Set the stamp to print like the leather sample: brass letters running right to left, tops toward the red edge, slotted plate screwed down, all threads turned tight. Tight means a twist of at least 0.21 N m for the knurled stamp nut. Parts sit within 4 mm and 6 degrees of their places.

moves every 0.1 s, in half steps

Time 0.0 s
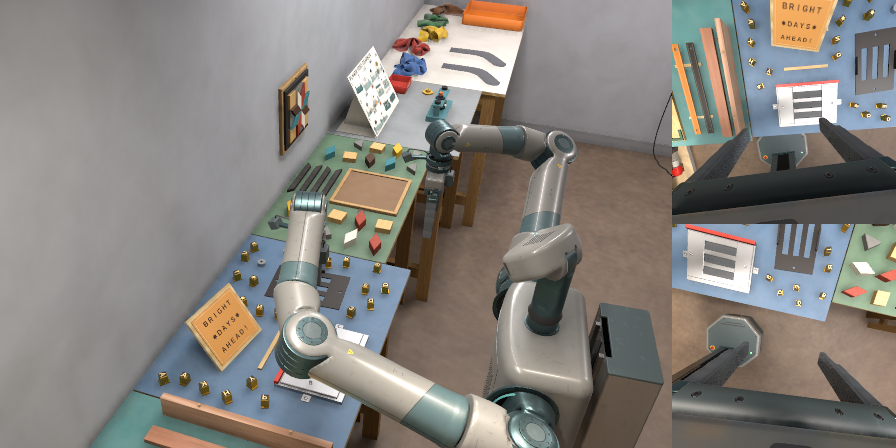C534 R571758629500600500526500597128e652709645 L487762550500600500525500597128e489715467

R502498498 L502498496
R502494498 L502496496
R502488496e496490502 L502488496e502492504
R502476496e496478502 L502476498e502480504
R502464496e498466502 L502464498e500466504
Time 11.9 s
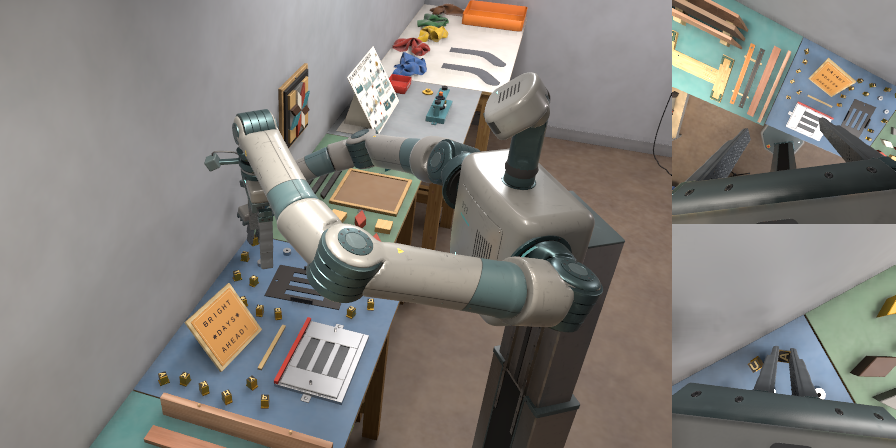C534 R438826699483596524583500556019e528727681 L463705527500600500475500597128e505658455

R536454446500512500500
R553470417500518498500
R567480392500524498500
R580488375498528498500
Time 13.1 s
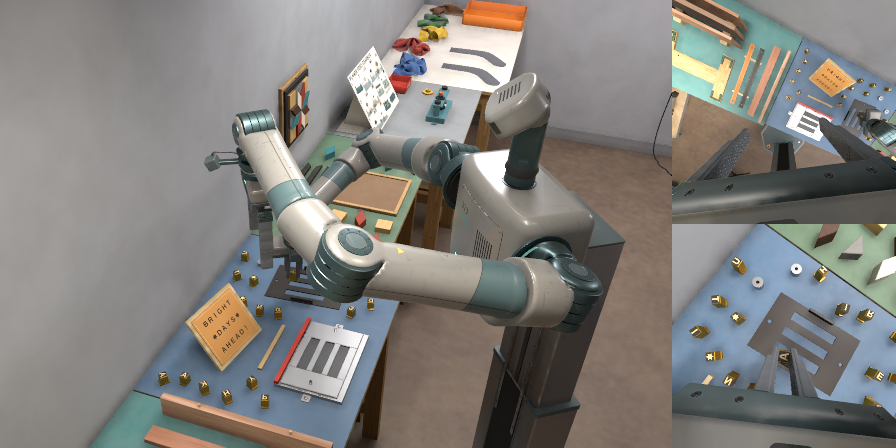C534 R475819640496596529599500513019e533730682 L463705527500600500475500597128e505658455

R587500357500530498500
R587502359500530498500
R587502357500532500500e458576429
R589504359500532500500e439552426
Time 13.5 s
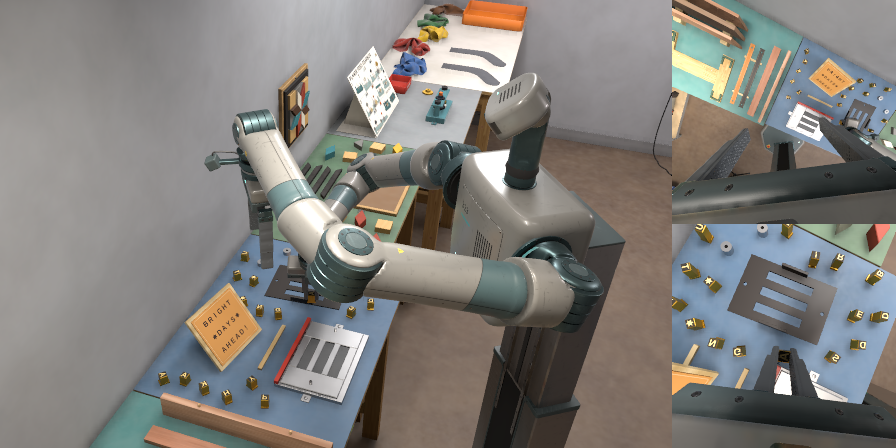C534 R488819620501596529600500498019e529745671 L463705527500600500475500597128e505658456

R587504359500532500500e421534421
R585504363498530498500e415526414
R583504369498528498500e414518410
R571504390498524498500e423510417
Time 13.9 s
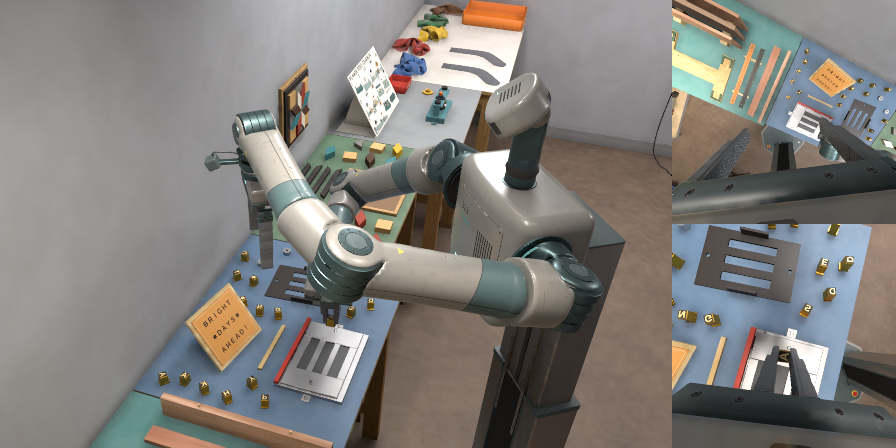C534 R505820593506596529597500477019e515751657 L463705527500600500475500597128e505658456

R558504414500520498500e434502430
R538502444500514498500e453496451
R522500467e468494472
R511500485500504500500e483494487
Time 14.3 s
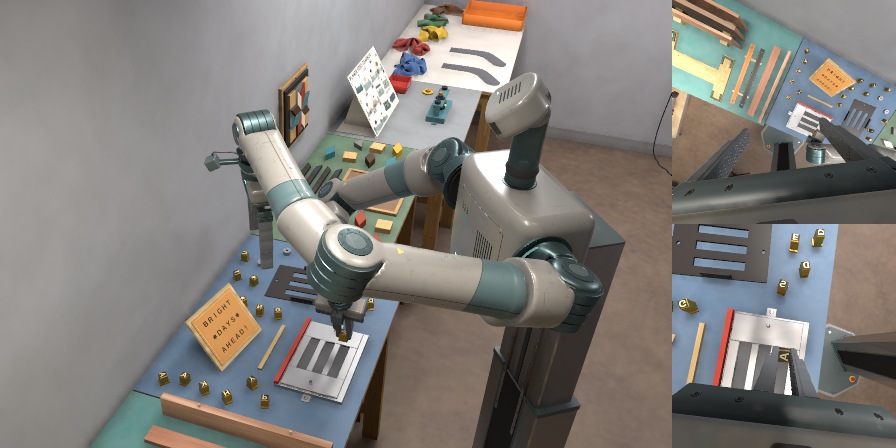C534 R512821582509595528595500469019e506751647 L463705527500600500475500597128e505658456

hold
hold
hold
hold
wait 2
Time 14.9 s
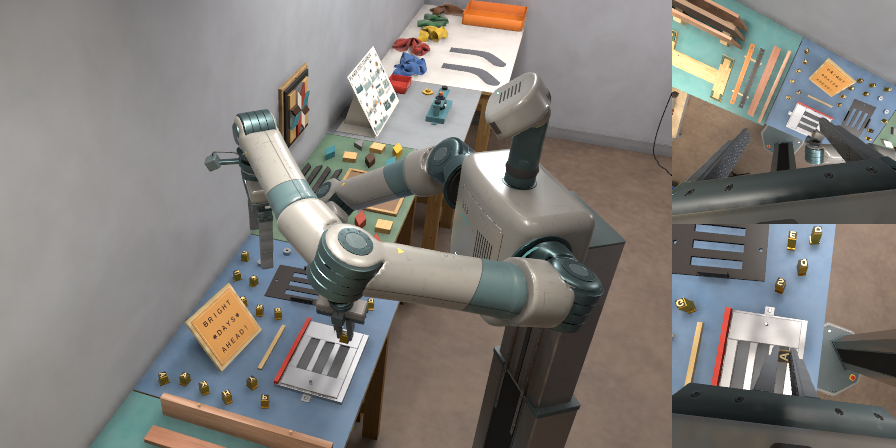C534 R513821581510596528595500468019e506751646 L463705527500600500475500597128e505658456

hold
R502498500
hold
hold
R502498498
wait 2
R502508498
R502520500
R502534502
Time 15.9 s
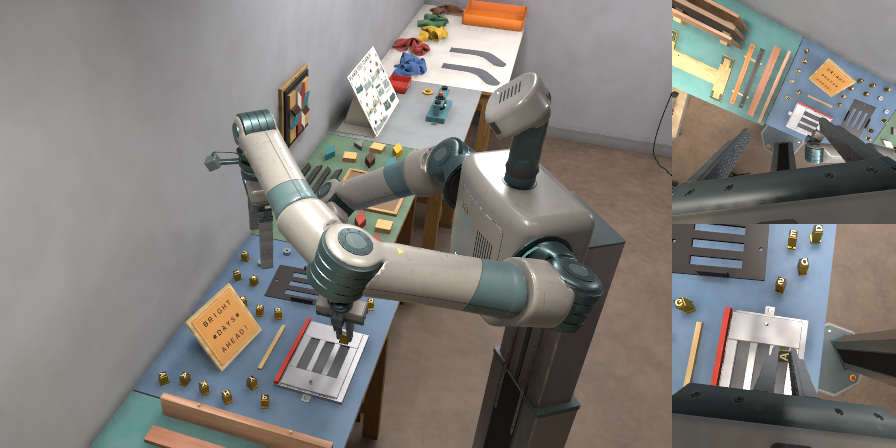C534 R512823581510595528595500468019e506751646 L463705527500600500475500597128e505658456

R504538502
R504536502
R504528502
R502518500
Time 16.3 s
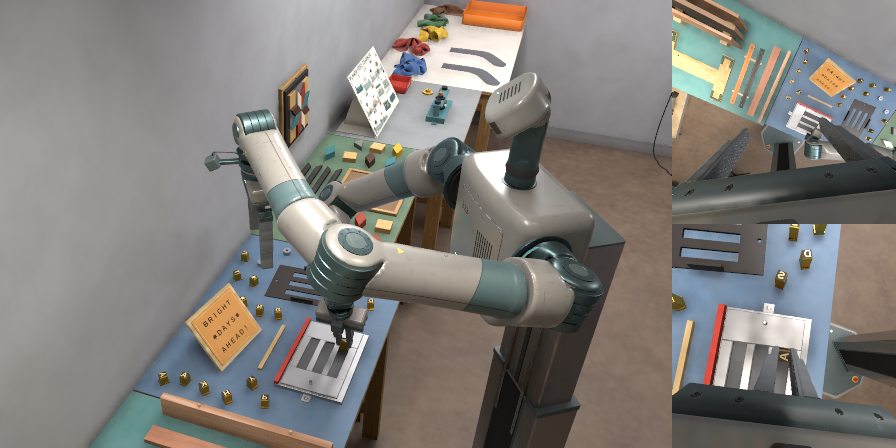C534 R513829582510595528595500468019e508753646 L463705527500600500475500597128e505658456

R502510500
R502504498
hold
hold
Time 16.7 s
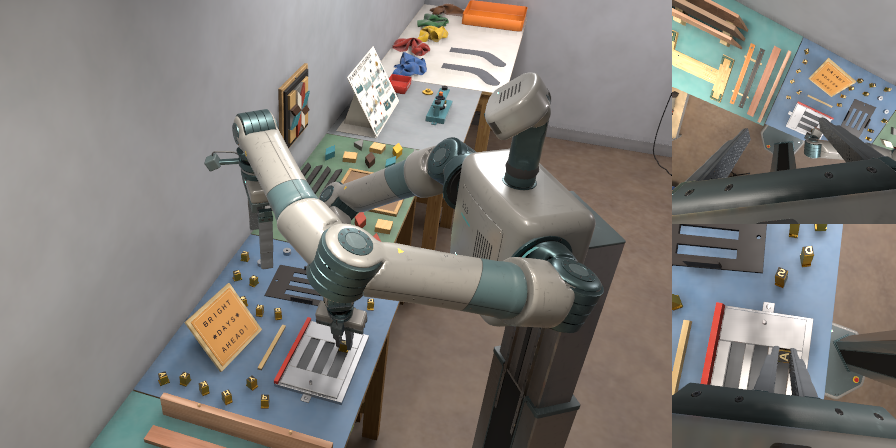C534 R513831582510595528595500468019e508754646 L463705527500600500475500597128e505658456

hold
R502498498500500500513
hold
hold
hold
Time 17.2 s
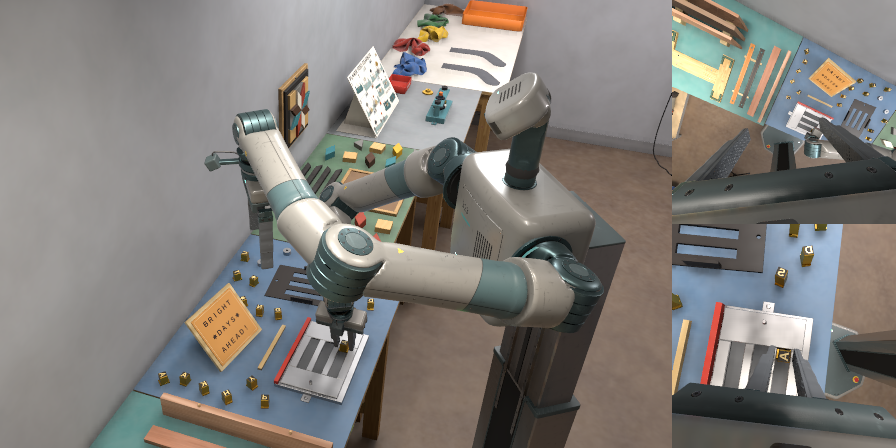C534 R513831582510595528595500468032e508754646 L463705527500600500475500597128e505658456

R502488498
R502470500
R502456502
R504454506500498500500
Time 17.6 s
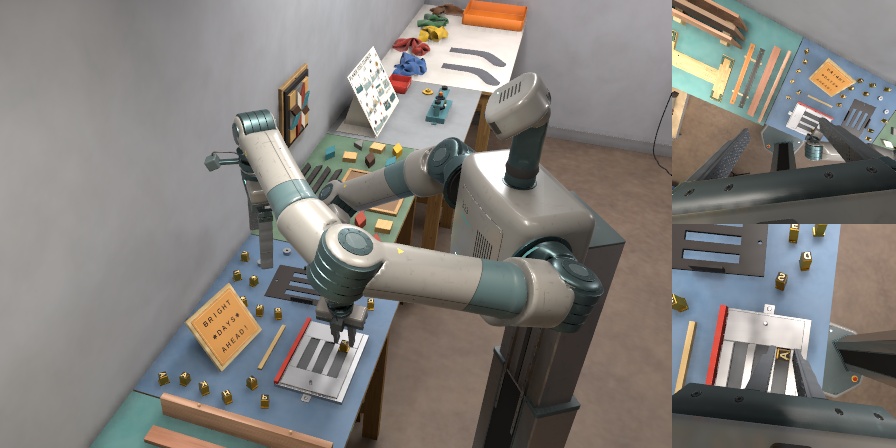C534 R513826582510596528595500468032e508752647 L463705527500600500475500597128e505658456

R505462522498490500500
R505474546496480502500
R509484579494466502504
R515490609490452501500
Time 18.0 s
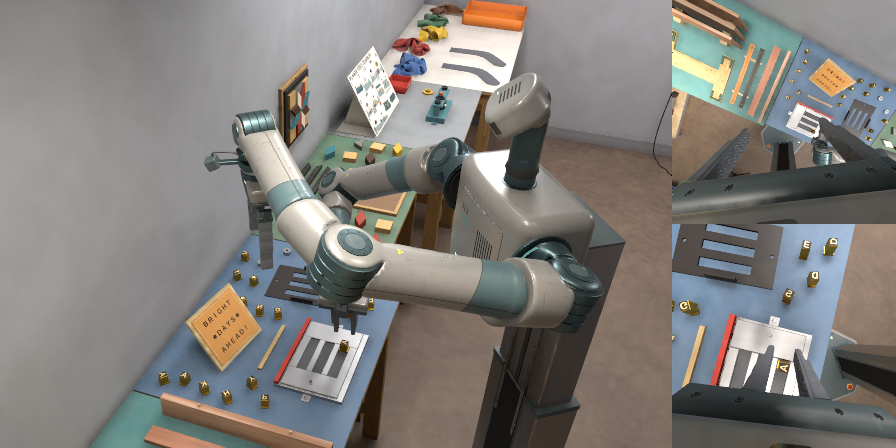C534 R513822591505596526598500481036e509747655 L463705527500600500475500597128e505658456

R524492634488442501500
R535492647486434501500
R544494651486432499500
R553496650486430497500
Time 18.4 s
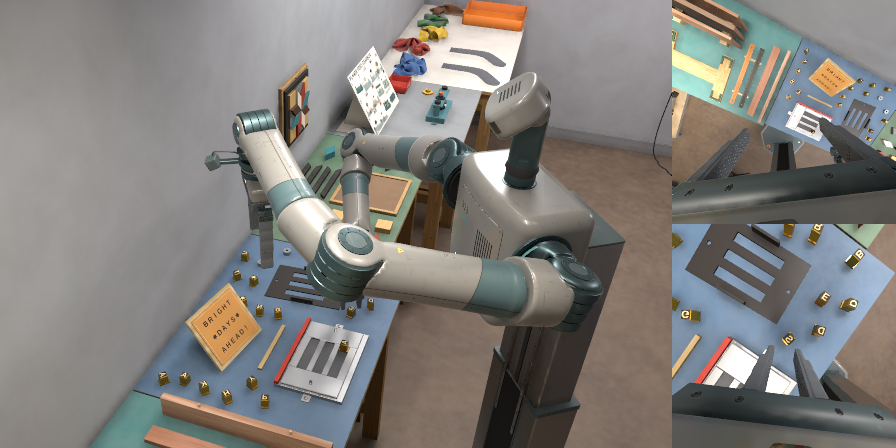C534 R518822616497598518598500519036e524727679 L463705527500600500475500597128e505658456

R559500646486430495500
R563502644486428495500
R567506645488428495500
R569506645488428493500
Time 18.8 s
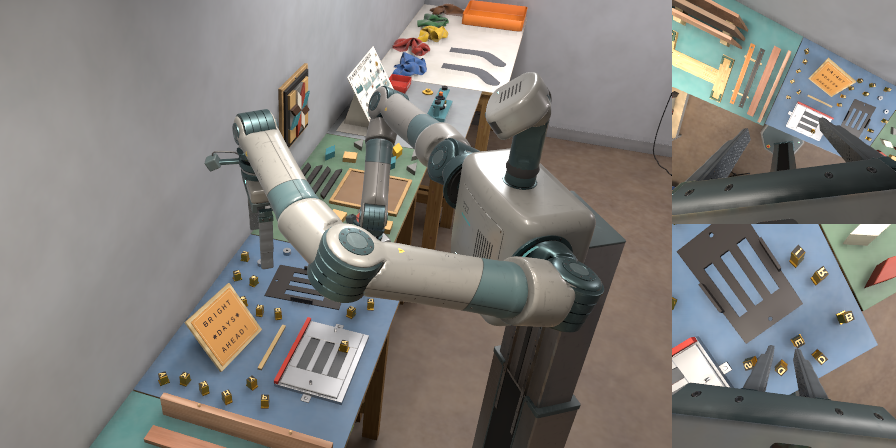C534 R528823641494599509582500558036e543700694 L463705527500600500475500597128e505658455

R569510643489430491500
R565510638491434489500
R558512624493440492500
R546510603495450492500
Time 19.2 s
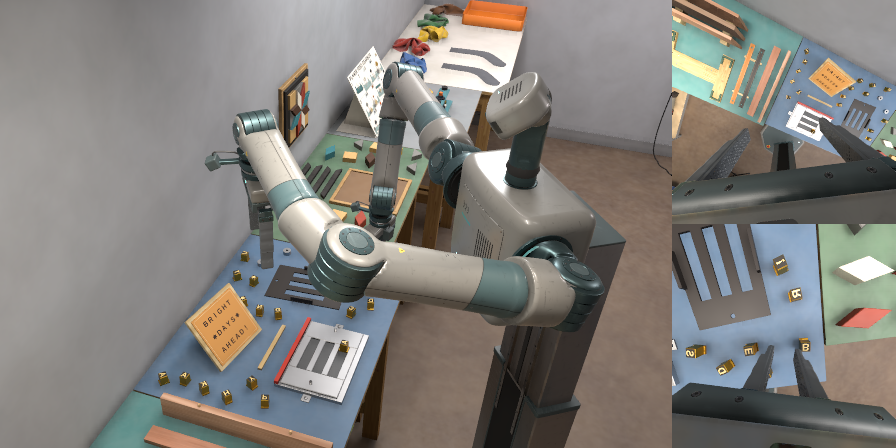C534 R539825665498600502554500584036e553681696 L463705527500600500475500597128e505658455

R533508574496464494500e506478498
R521504545498478496500
R511502521498488498500
hold
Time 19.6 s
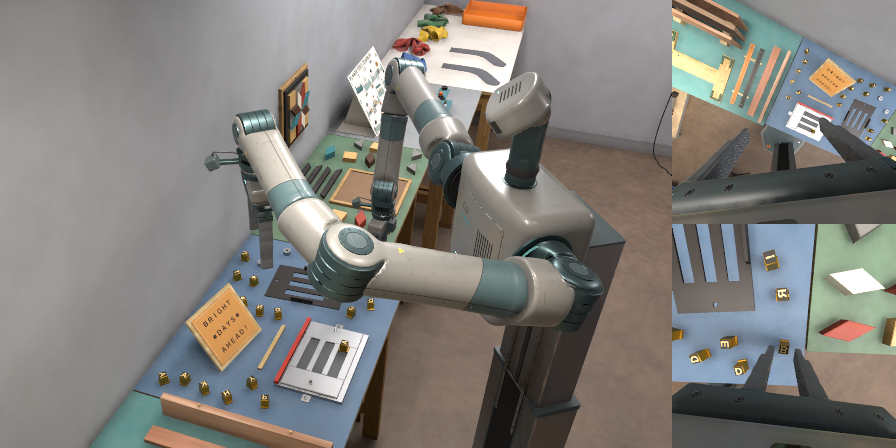C534 R542826673500600500542500591036e554678696 L463705527500600500475500597128e505658455

hold
hold
R504498498
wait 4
R504498498
hold
hold
hold
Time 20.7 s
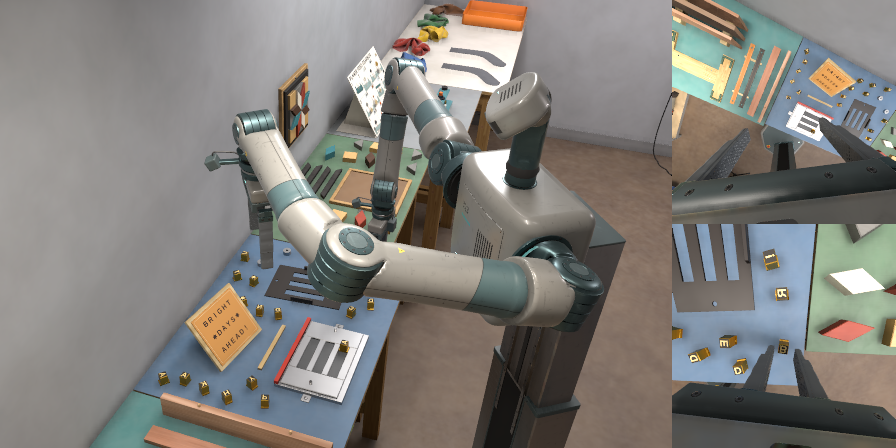C534 R542826673500600500541500591036e553678696 L463705527500600500475500597128e505658455

R502514498
R500528496
R500540496
R500540496
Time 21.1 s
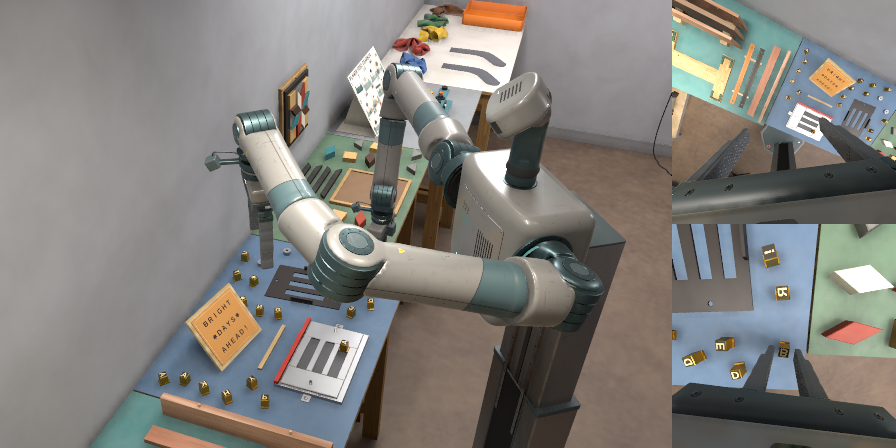C534 R542831673500600500541500591036e552682696 L463705527500600500475500597128e505658455

R502528498
R502512498502500500464
hold
R504498498
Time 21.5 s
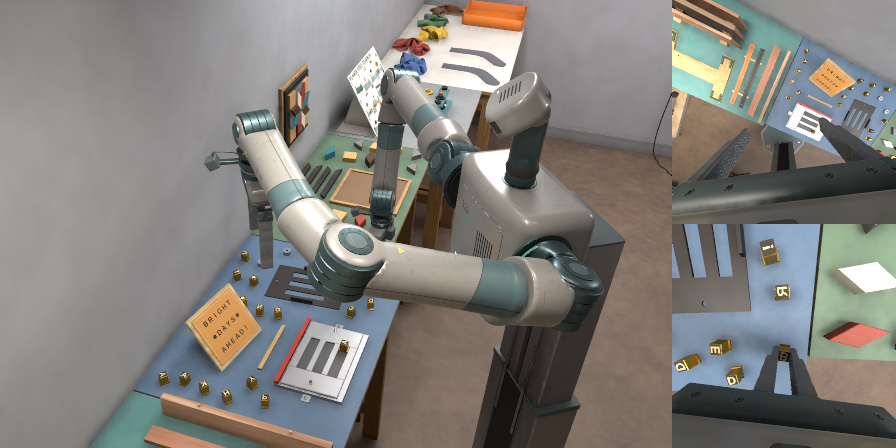C534 R541834673500600500541499591019e551685696 L463705527500600500475500597128e505658455

hold
R504498498
hold
R502494498
R502478498
R502456498
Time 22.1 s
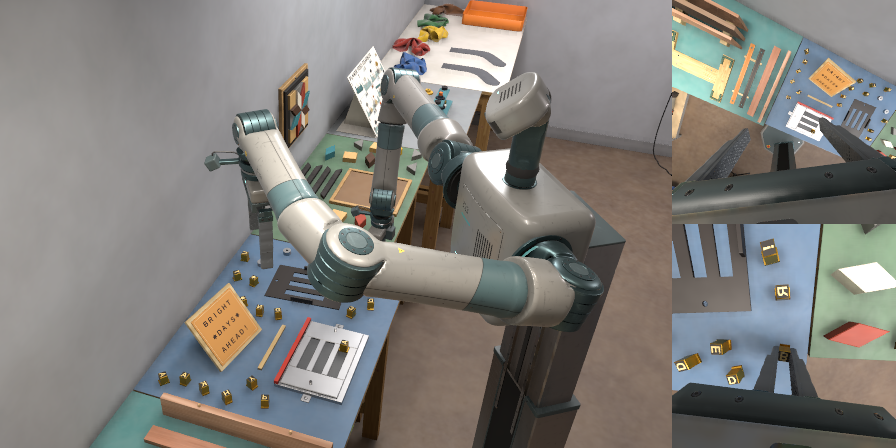C534 R541833673501600500541499591019e551684696 L463705527500600500475500597128e505658455

R502440496500504500500
R499434490500510500500
R490442473500524502500
R479456457500542502500
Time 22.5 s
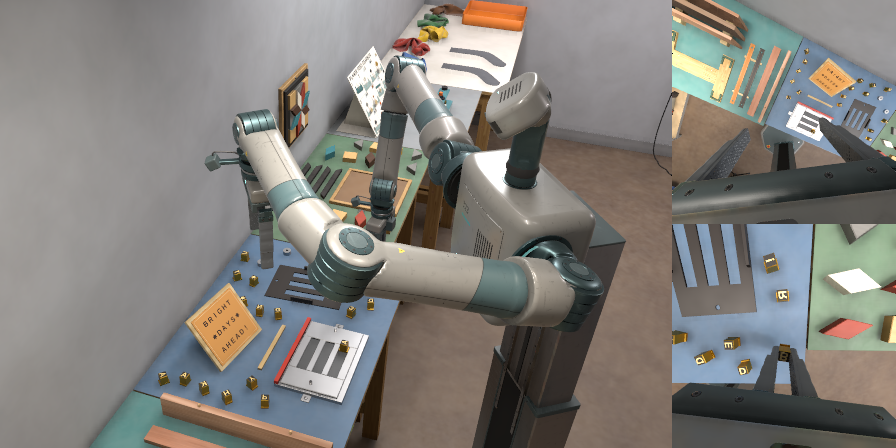C534 R541823672500600501547499589019e554675696 L463705527500600500475500597128e505658455

R462470431498566502500
R451482415498586500500
R442488400498602500500
R439492392500608500500
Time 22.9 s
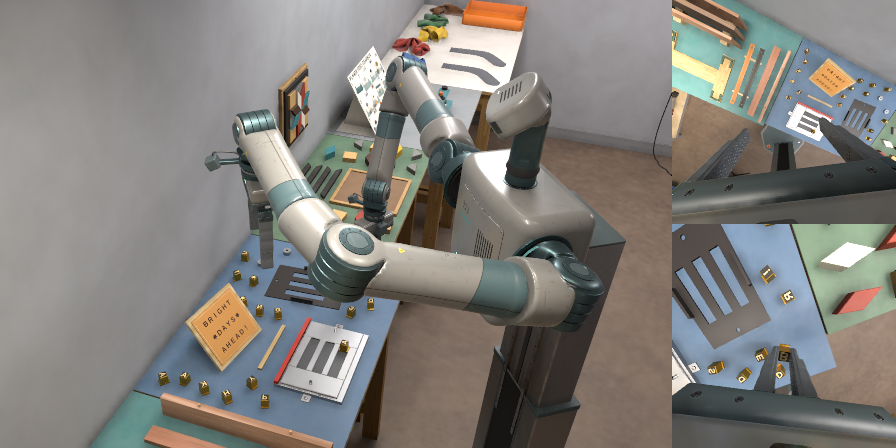C534 R533819659500600500581500559019e554679696 L463705527500600500475500597128e505658455

R437492390500612500500
R437494388500614500500
R437494388500614500500
R437496388500614500500
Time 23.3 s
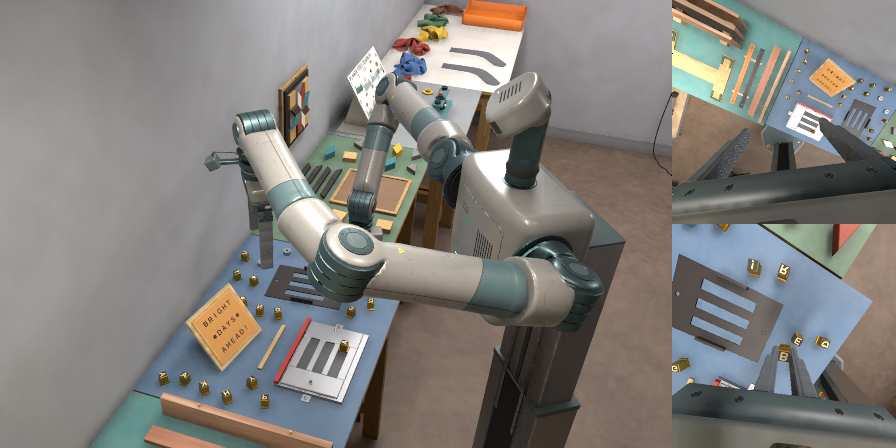C534 R522819640501600500600499496019e547692695 L463705527500600500475500597128e505658455

R437498388500614502500
R435500390500614502500
R437502390500614502500
R437502390500614500500e417590447
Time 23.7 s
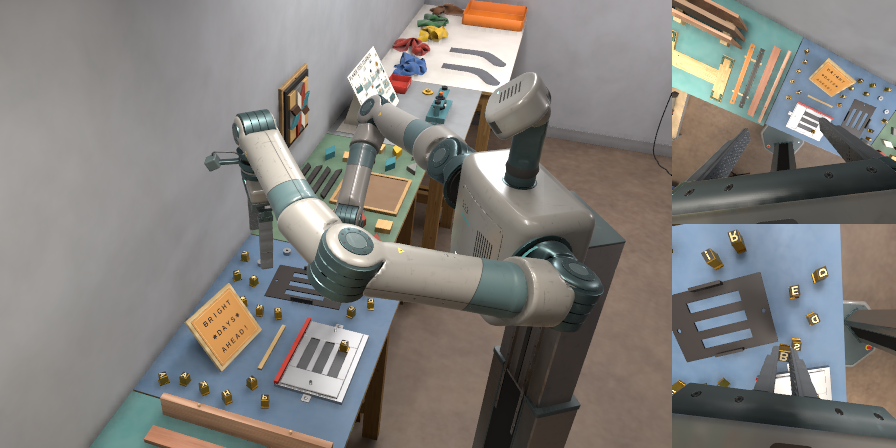C534 R511819621500600500576500434019e535708690 L463705527500600500475500597128e505658455

R437502388500614500500
R435502388500612502500
R439506392500610502500
R442506398500604502500
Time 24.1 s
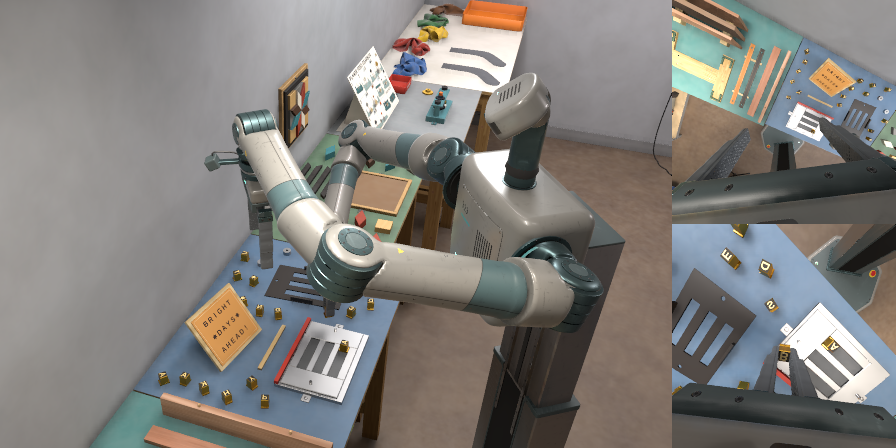C534 R500820602500600500519500402019e521723679 L463705527500600500475500597128e505658456

R451506413500590500500
R462504429500572500500e456552441
R477502454500548500500
R488500473500528502500
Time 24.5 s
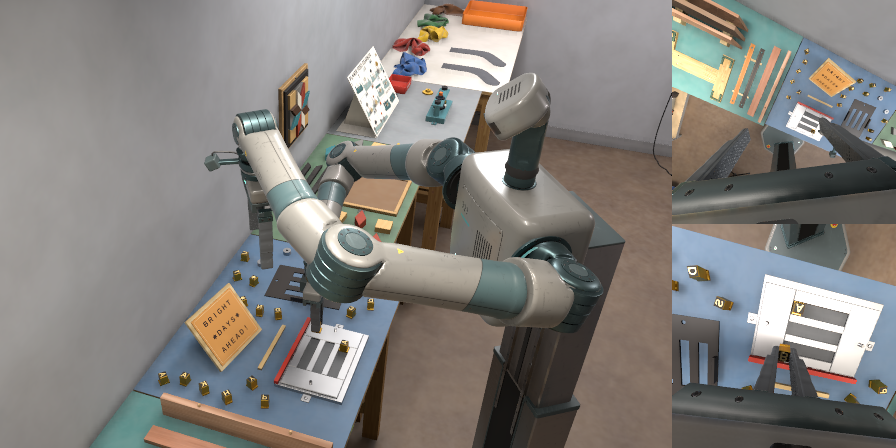C534 R492821589500600500473500404019e514733668 L463705527500600500475500597128e505658456

R497498488
hold
hold
R502498498500500500500
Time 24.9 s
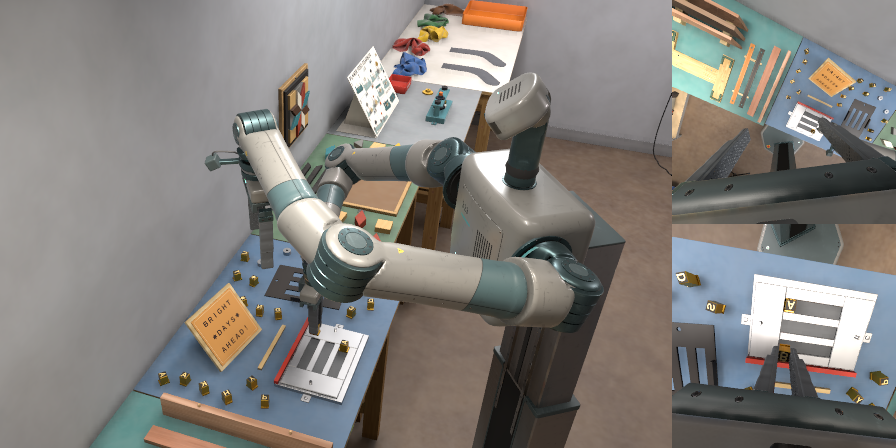C534 R492821588500600500468500405019e513734667 L463705527500600500475500597128e505658456

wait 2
R502496500
R502498500
R502508500
R502520498
R502532500500502500500
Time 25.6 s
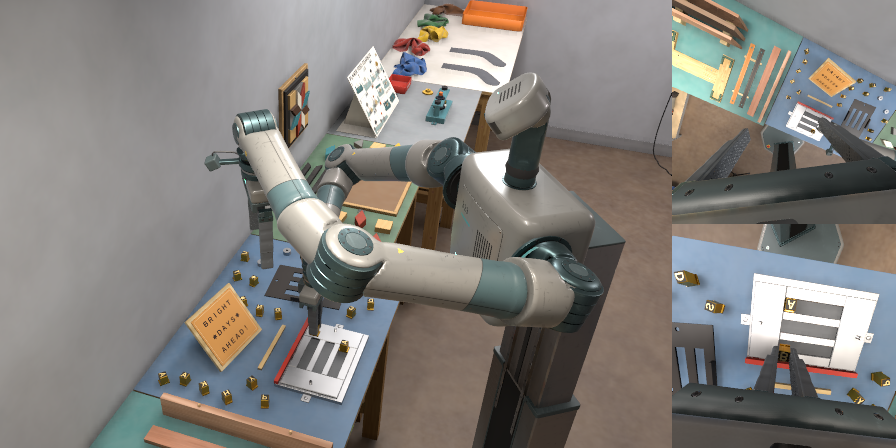C534 R492823588500600500468500405019e513735667 L463705527500600500475500597128e505658456

R502538502
R504536502
R504528500
R504518500
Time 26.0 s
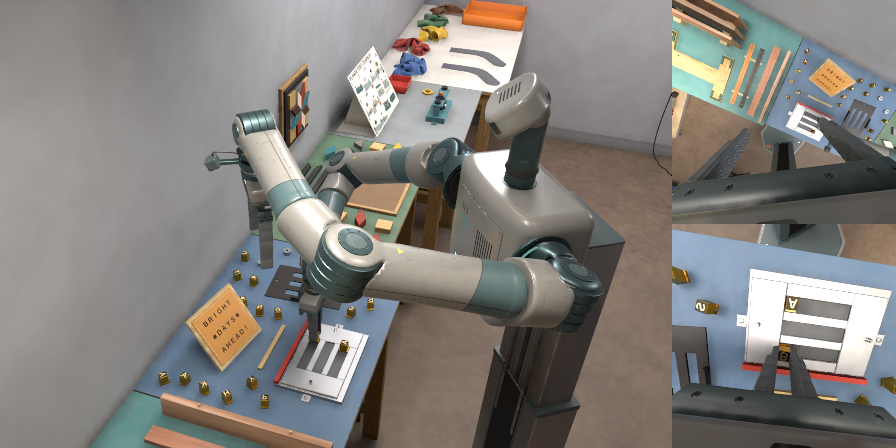C534 R492829588500600500467500406019e514738666 L463705527500600500475500597128e505658456

R504510500
hold
R502500498
hold
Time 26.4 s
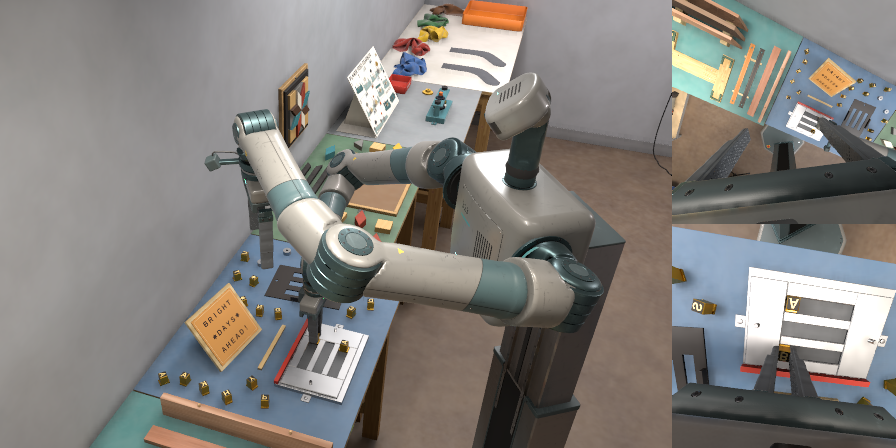C534 R492831588500600500467500406019e515738666 L463705527500600500475500597128e505658456

hold
R502502498500500500513
hold
hold
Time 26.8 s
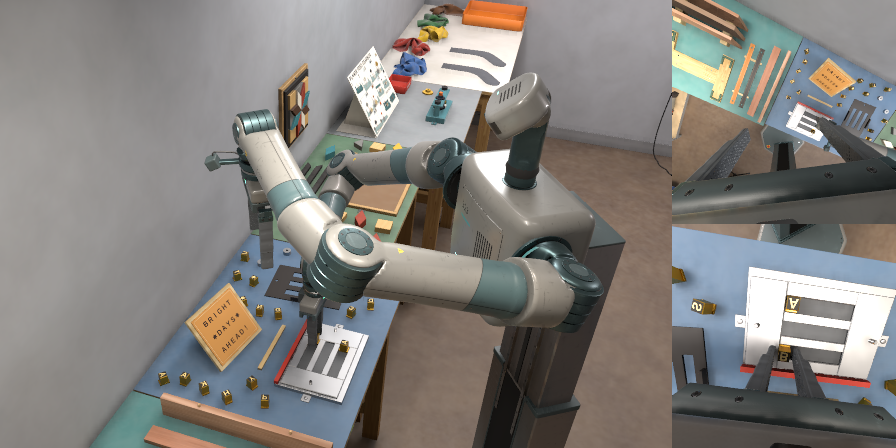C534 R492831588500600500467500406033e515739666 L463705527500600500475500597128e505658456

hold
R502486498
R504468500
R502454502500498500500
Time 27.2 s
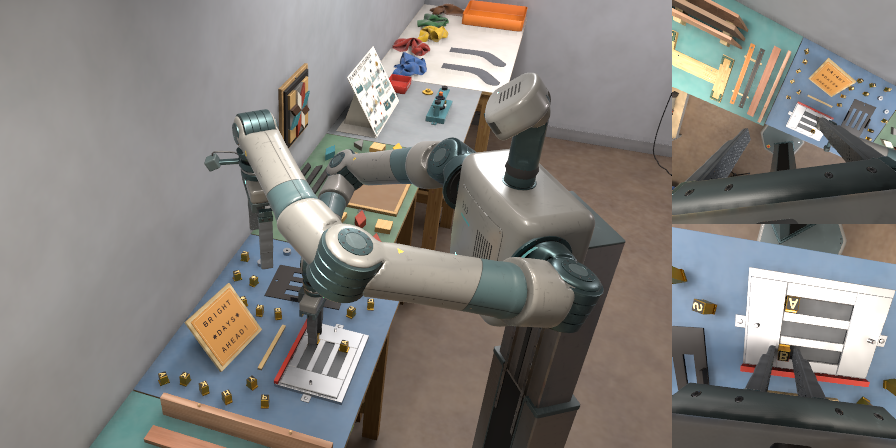C534 R492830588500600500467500406032e515738666 L463705527500600500475500597128e505658456

R504454504500494500500
R507462512500484500500
R512474529500468500500
R519484551502448500504
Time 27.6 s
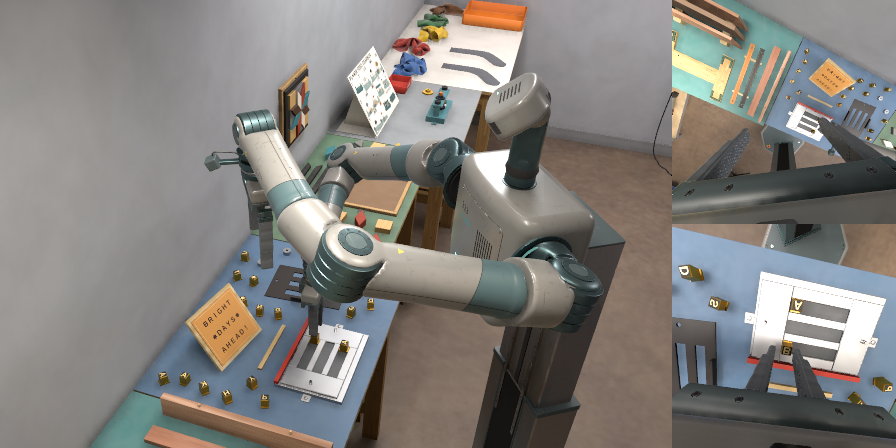C534 R492823591500600500475500403032e515733669 L463705527500600500475500597128e505658456

R523490572500426500500e527438548
R528492588500408500500
R532492598500398500500
R534494602500392500500
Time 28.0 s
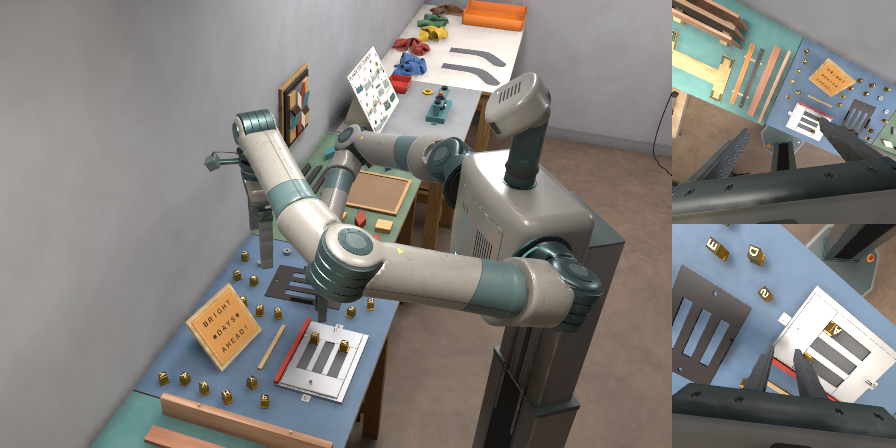C534 R496822604500600500524500403036e521722679 L463705527500600500475500597128e505658456

R535494604500390500500
R535496604500390500500
R535498604500390500500
R533500604500390500500
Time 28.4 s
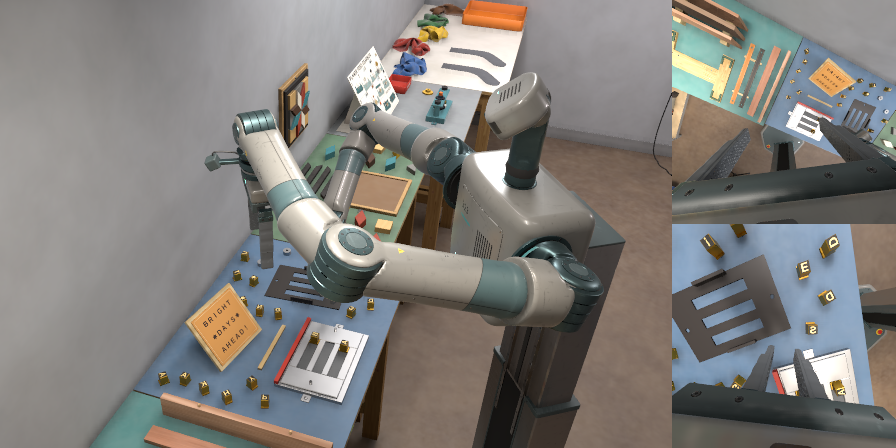C534 R501822623500600500578500437036e532709688 L463705527500600500475500597128e505658455

R533500604500390500500
R533500606502390500500
R535502606500390500500
R533504604500390500500
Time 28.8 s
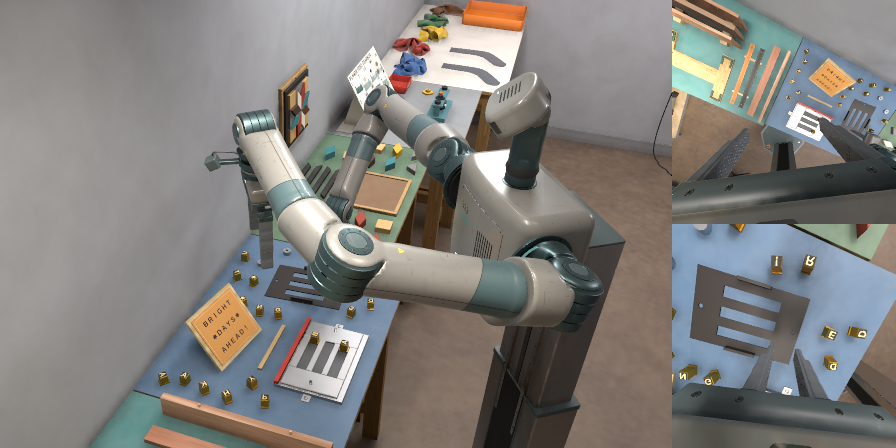C534 R507822641500600500600500497036e542698693 L463705527500600500475500597128e505658455

R533506604500390500500
R534508602500390500500
R534508602500392500500
R532508600500394502500
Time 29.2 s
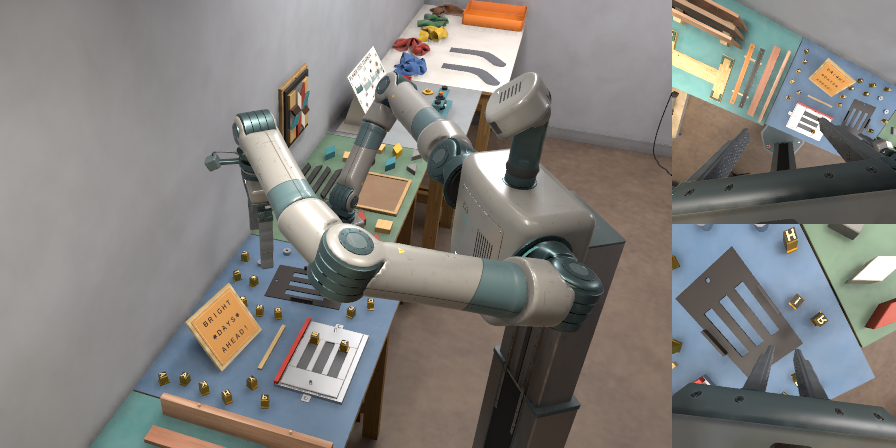C534 R512824659501600499582500558036e549689696 L463705527500600500475500597128e505658455

R532508598502396502500e526468506
R530508590502404502500
R525508576502420500500
R518506557500440500500
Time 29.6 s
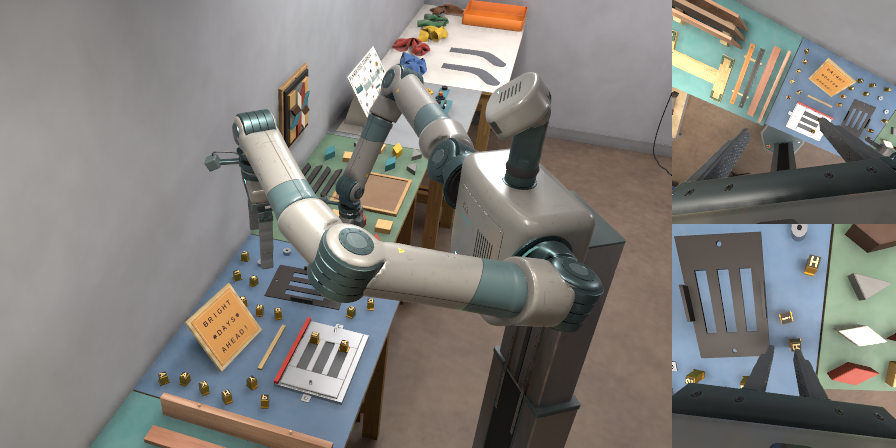C534 R516825675500600500538500593036e552684696 L463705527500600500475500597128e505658455

R512504535500462500500
R507500516500480500500
hold
hold
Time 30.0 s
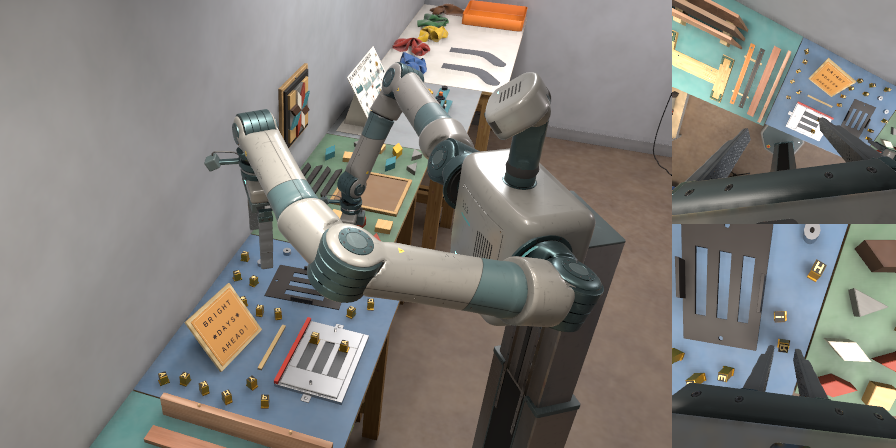C534 R517826680500600499521500598036e553683696 L463705527500600500475500597128e505658455

hold
R502514496
R500528496
R500542496
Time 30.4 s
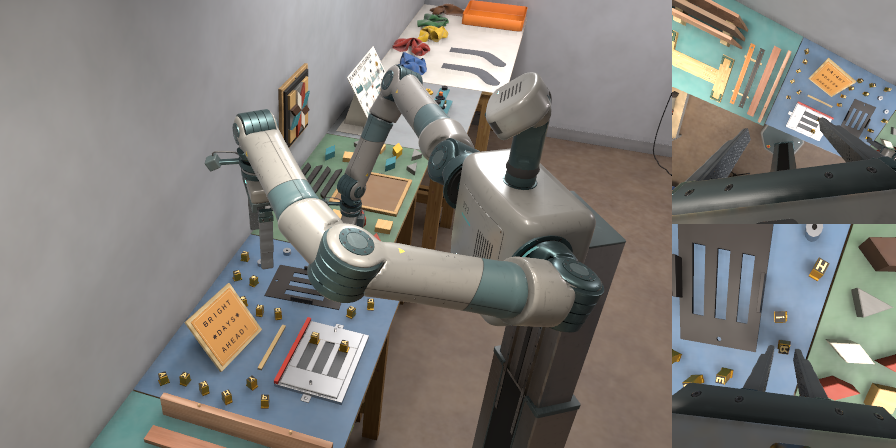C534 R517829680500600500521500598036e552684696 L463705527500600500475500597128e505658455

R500540498
R502528496
R502512498502500500464
hold
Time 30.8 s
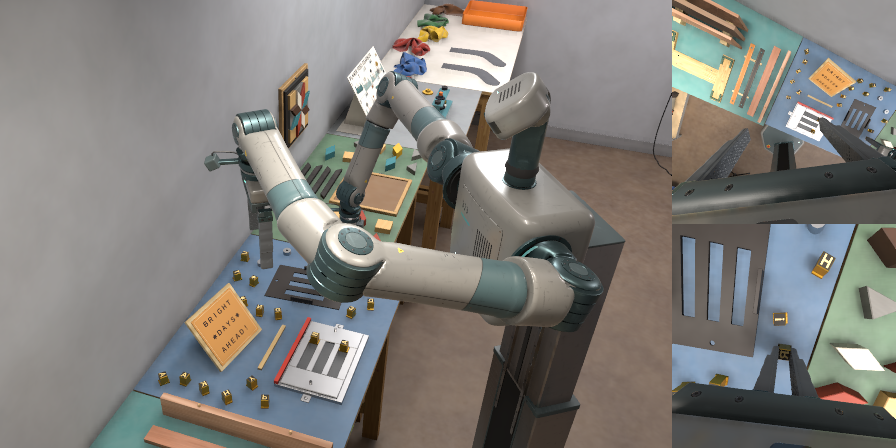C534 R517834680500600500521500598019e549689696 L463705527500600500475500597128e505658455

hold
hold
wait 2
R502494498
R502476498
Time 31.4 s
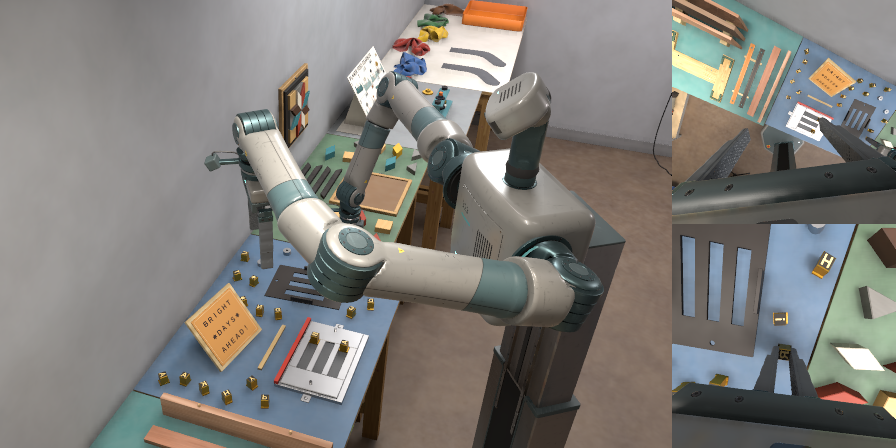C534 R517834679500600500521500598019e549689696 L463705527500600500475500597128e505658455

R502456498
R502440494500502500500
R501434486500506500500
R492442463500516500500
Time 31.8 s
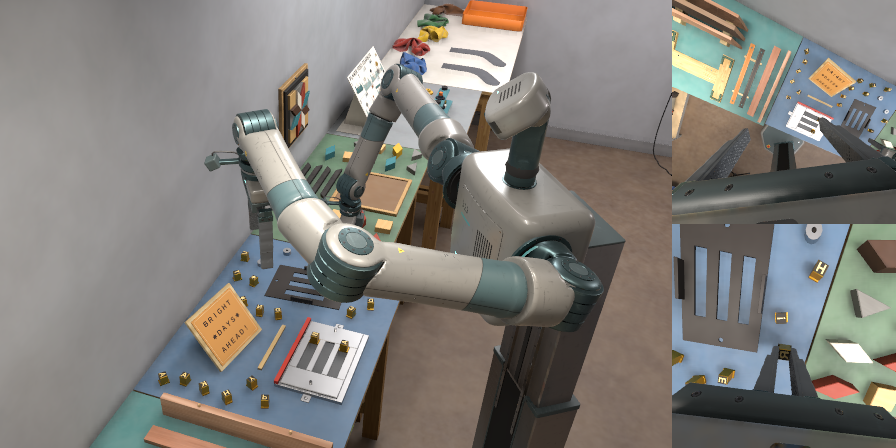C534 R517826679500600500522500597019e552683696 L463705527500600500475500597128e505658455

R484454437500530500500
R474470400500548500500
R466480374500562500500
R459486351500572500500
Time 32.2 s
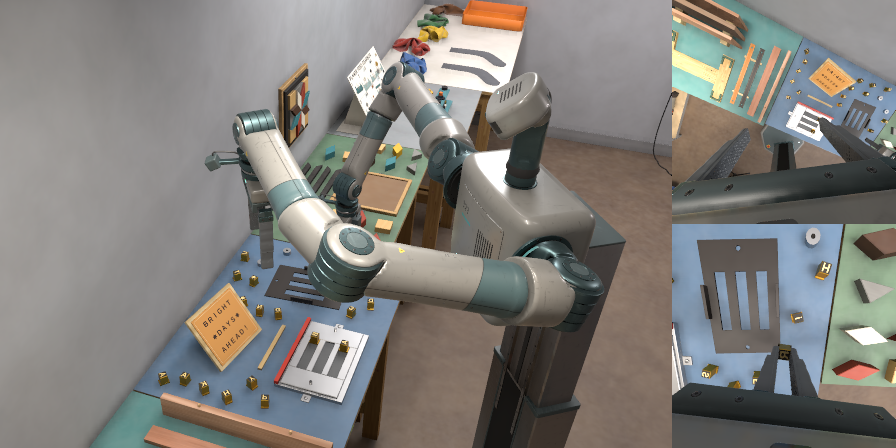C534 R513820665501600501545499589019e552684696 L463705527500600500475500597128e505658455

R454490341500578502500
R454492337500580502500
R456496337498582502500
R454498337498582500500
